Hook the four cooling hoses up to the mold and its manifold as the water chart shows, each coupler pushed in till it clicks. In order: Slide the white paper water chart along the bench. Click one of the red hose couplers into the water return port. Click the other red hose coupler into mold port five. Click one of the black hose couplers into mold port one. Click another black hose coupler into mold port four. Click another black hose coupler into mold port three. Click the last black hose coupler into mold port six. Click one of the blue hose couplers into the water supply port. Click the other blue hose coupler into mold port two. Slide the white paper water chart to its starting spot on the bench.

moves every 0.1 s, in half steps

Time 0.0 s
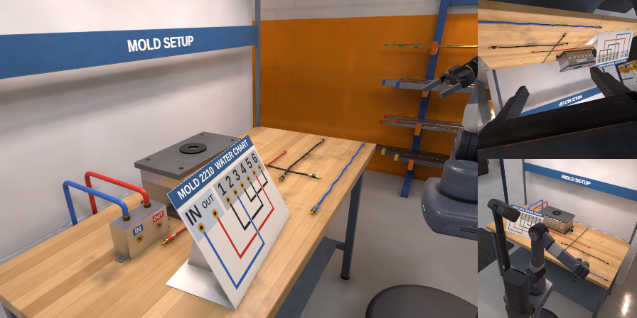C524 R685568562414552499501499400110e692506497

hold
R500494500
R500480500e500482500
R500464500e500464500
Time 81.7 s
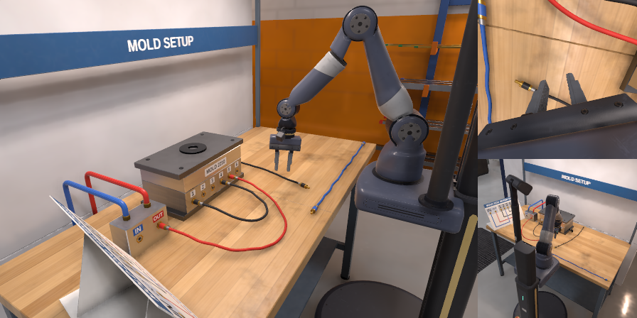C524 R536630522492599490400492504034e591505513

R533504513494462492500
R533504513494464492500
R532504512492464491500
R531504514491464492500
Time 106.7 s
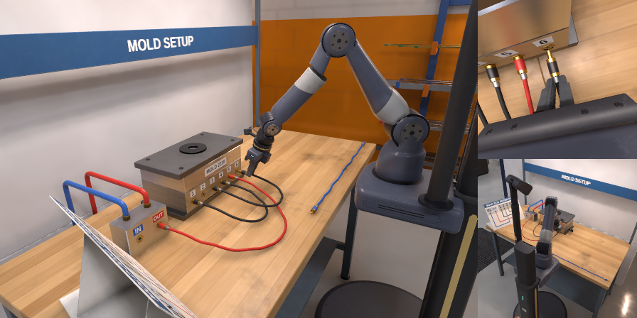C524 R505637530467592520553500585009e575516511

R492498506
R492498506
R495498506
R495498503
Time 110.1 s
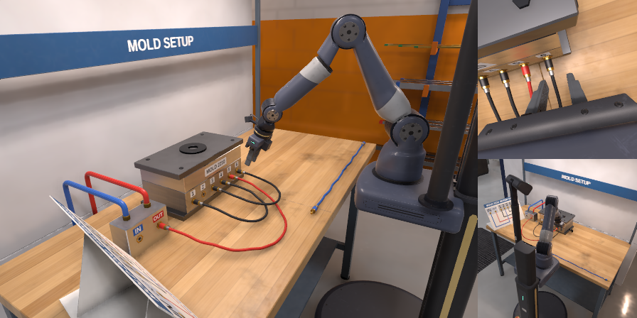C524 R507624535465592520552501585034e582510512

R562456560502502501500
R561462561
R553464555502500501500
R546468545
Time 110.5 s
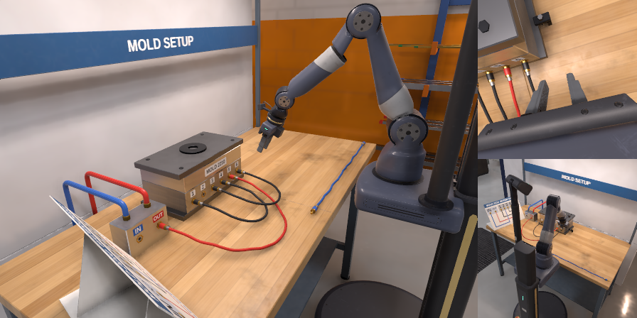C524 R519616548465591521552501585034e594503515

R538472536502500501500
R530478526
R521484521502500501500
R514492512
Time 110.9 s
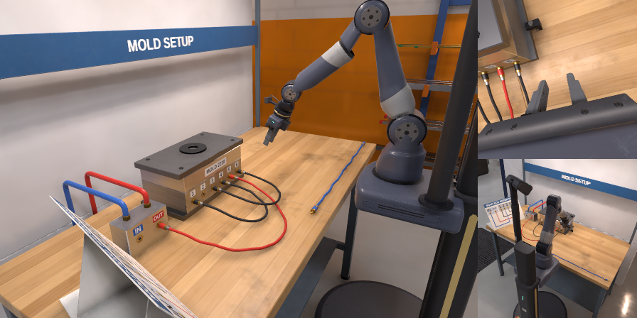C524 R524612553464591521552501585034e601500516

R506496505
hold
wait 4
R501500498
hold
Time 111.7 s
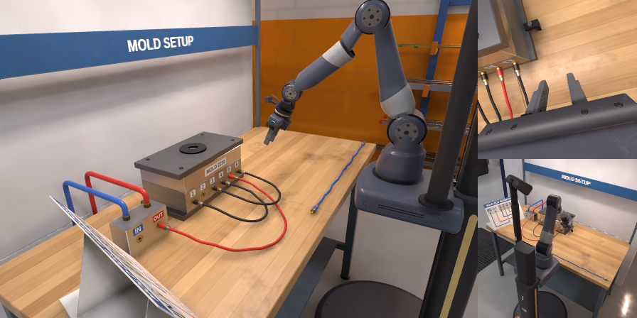C524 R525612553464591522552500585034e602500516

hold
hold
B500502500
B500506500
B500513500
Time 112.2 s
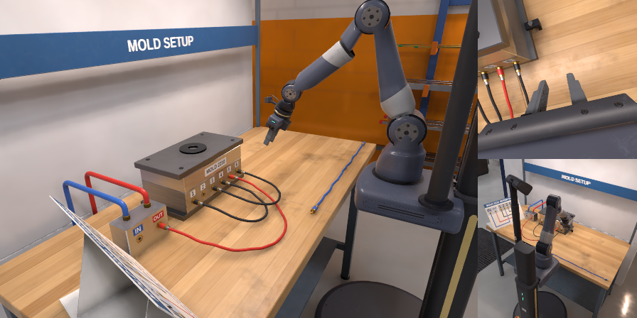C524 R524612553464591522552501585034e601500515

B500521500
B500529500
B500535501
B500542501
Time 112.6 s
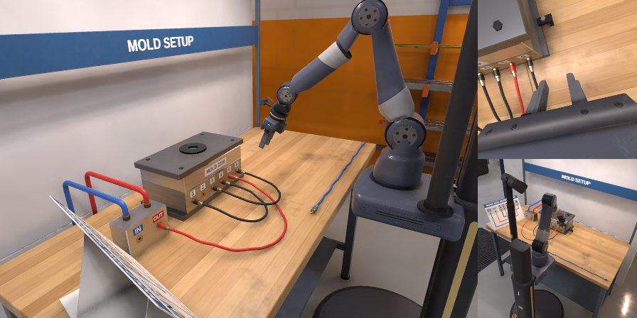C524 R518612542464591521552501585034e595500505

B500546500
B500552500
B500557501
B500561501
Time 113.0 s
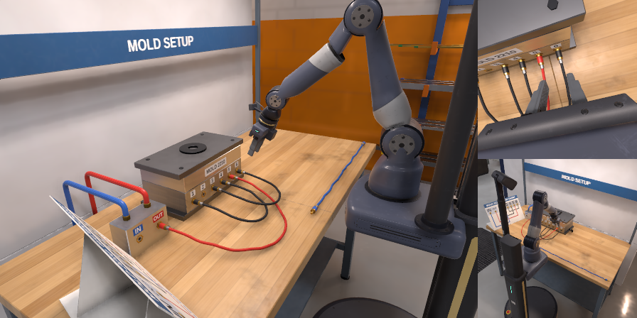C524 R507612523464591521552501585034e584500486

B500566500
B500568500
B499570501
B499573501
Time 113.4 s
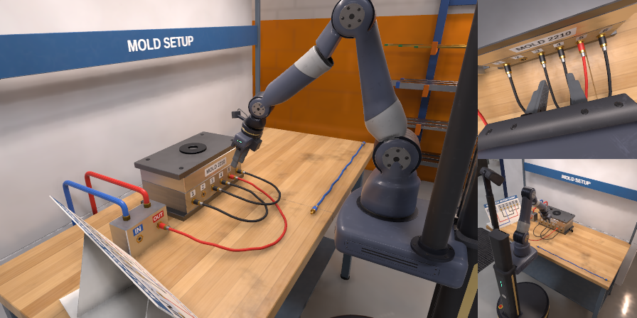C524 R494612501464591521552501586034e569500460

B500572501
B500572501
B500572501
B500571500
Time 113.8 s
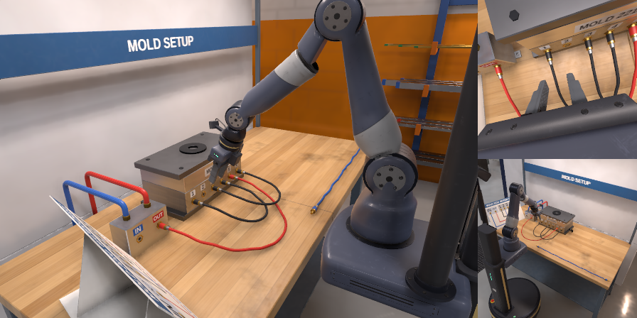C524 R476612470464591521552500586034e553500434

B500568500
B500563501
B500561501
B500556500
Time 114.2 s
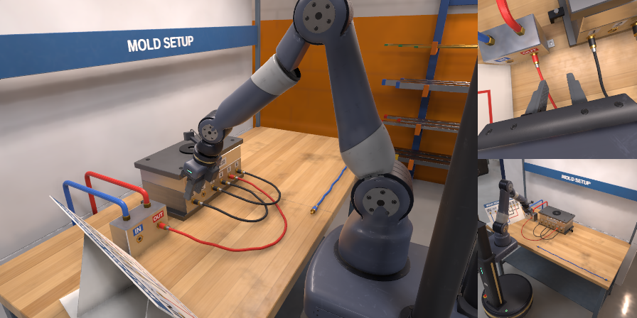C524 R461612446464591521551500586034e538500409

B500552500
B500546501
B500540501
B500534500
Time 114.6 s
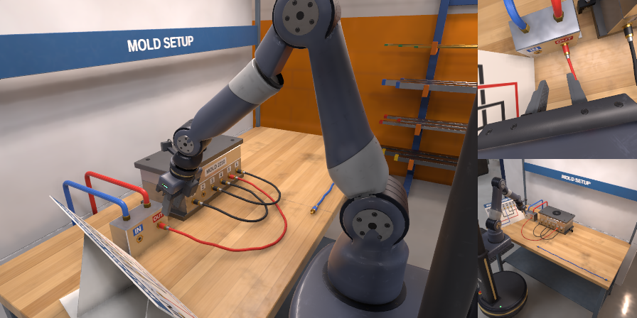C524 R450612428464591521551500586034e528500392

B500527500
B500520500
B500513500
hold
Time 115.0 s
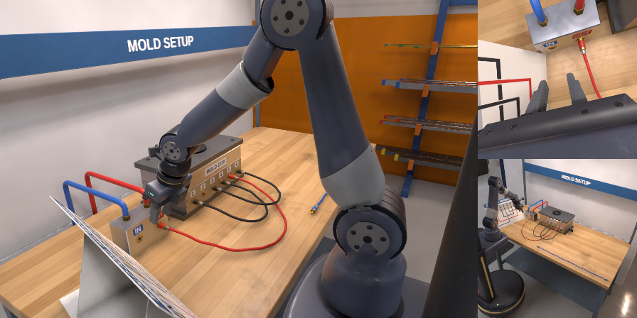C524 R446612420464591521551500586034e523500384

hold
hold
hold
hold
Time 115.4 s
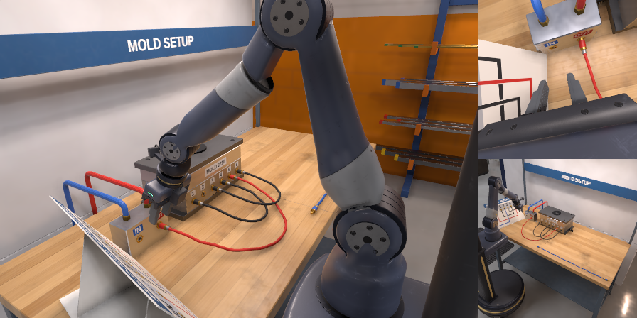C524 R446612420464591521551500586034e523500383

R520502510503494497500
R541506523505486494500
R559508534507480493500
R566510537508476491500
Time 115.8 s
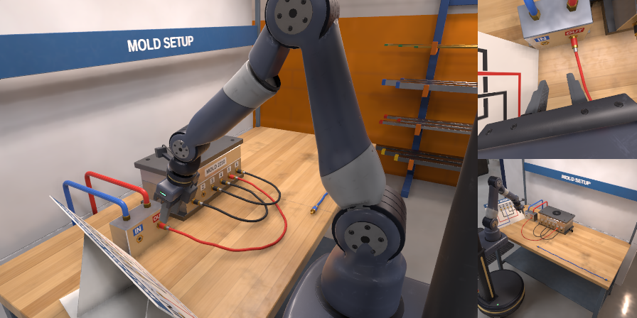C524 R453613424465591521543496590034e526499385

R572512540509474490500
R572512540508474488500
R570512539508474488500
R569512537508474488500
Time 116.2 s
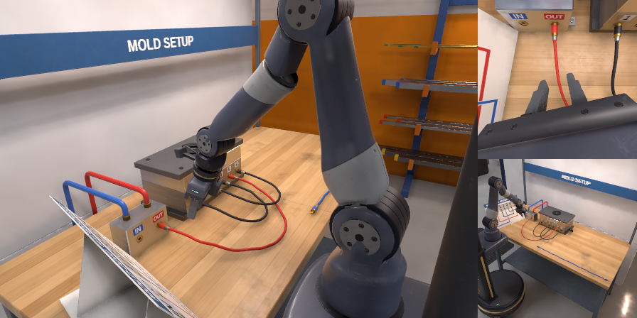C524 R468616433469593520524487596034e531498388

R566512537507476490500
R566510537507476490500
R566510537507476490500
R566512537507474490500
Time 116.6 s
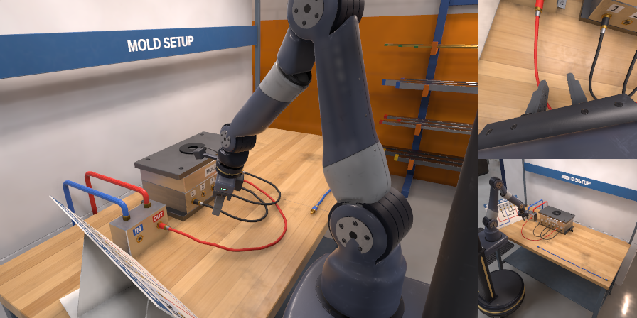C524 R481618440472594520508482598034e535498391

R566512537505474491500
R566512537504474490500
R567512539504474490500
R569512540502474491500
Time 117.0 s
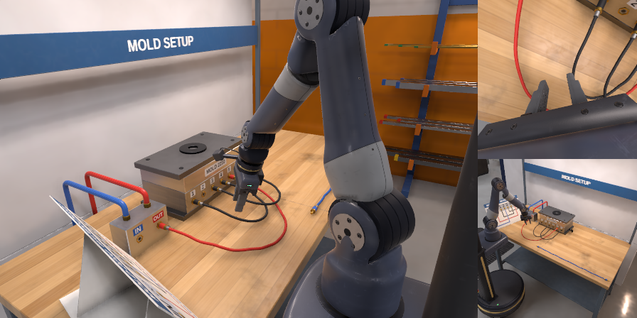C524 R497622450475595517485478596034e539498396

R572512540501474490500
R575512543500472492500
R578514545497468492500
R581514548497468492500
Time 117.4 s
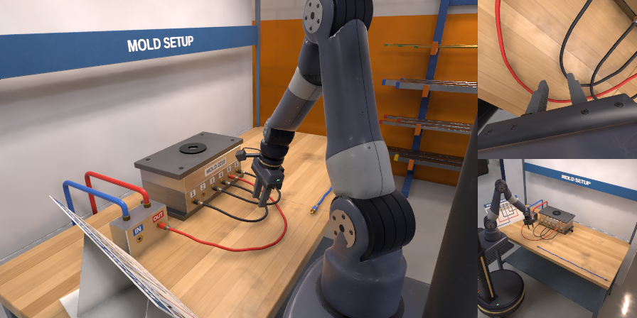C524 R511624458477597513466480592034e544500404

R586516550494466492500
R588516552491464495500
R589516553489464498500
R588516549486466498500
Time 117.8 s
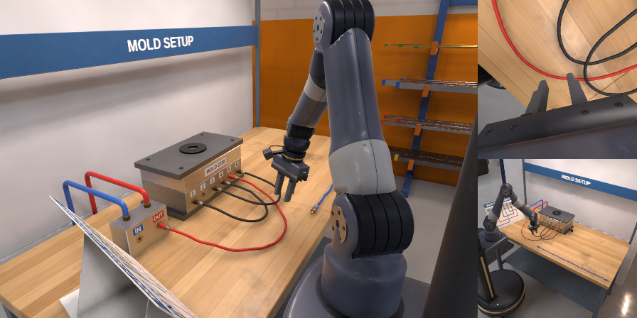C524 R532628470480598500440488579034e551506416

R583516548483468501500
R581516548482468502500
R575516543480472504500
R564514536481476507500
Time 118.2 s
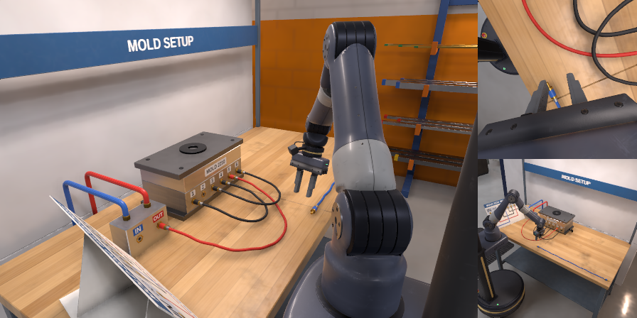C524 R550632481480596481423497564034e559516430

R553516528483480507500
R544518523485482505500
R531520517489488503500
R518520510495494503500
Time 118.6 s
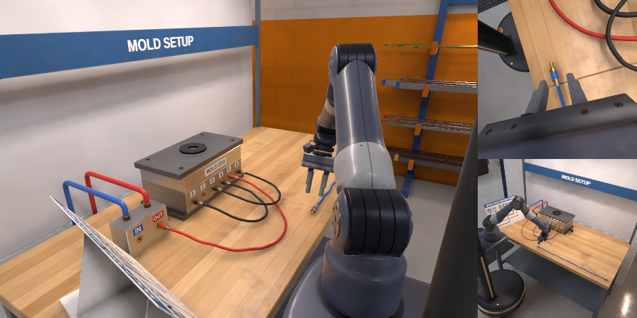C524 R560636486479592468415500553034e564527440

R507512504499498501500
hold
hold
hold
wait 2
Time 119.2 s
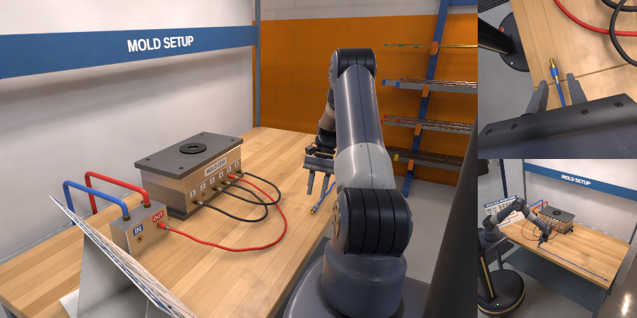C524 R561637487479592467415500553034e565529441

R497498497
hold
hold
hold
R507516501500500500496
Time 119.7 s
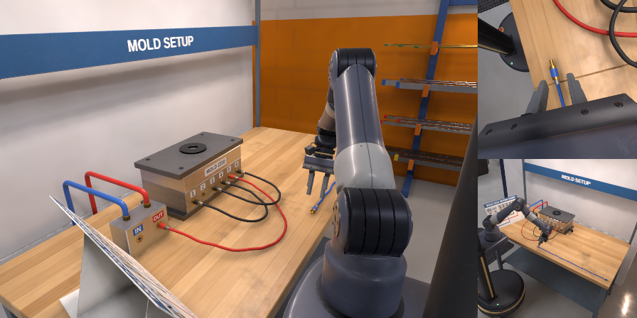C524 R561637487479592467415500553034e565529441

R513534504
R513540504
R507538501
R504532498
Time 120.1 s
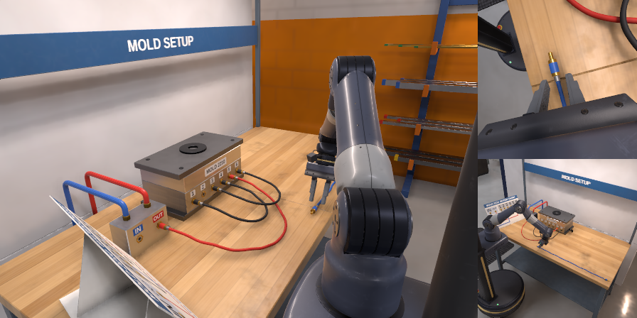C524 R563644487479592467415500553030e567534445

R501522499
hold
hold
R499498499500500500470
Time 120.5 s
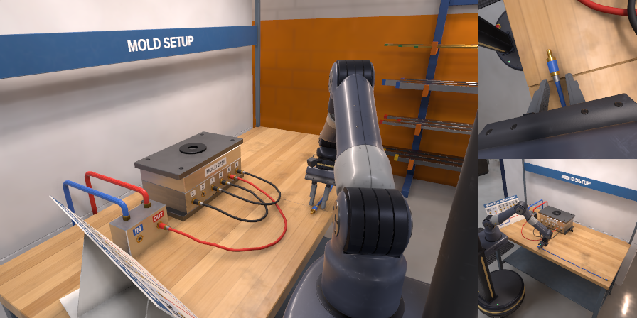C524 R563648487479592467415500553030e567536446

hold
hold
hold
hold
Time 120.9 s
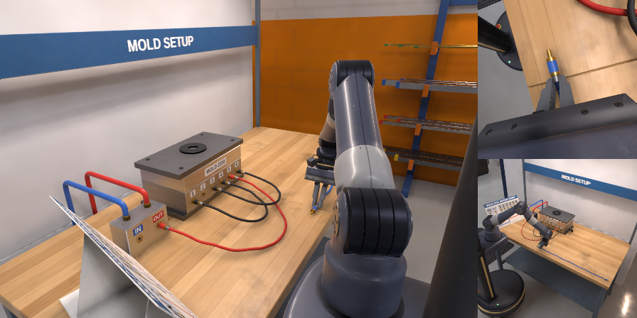C524 R563648487479592467415500553009e567536446

hold
hold
R501492499
R501482499
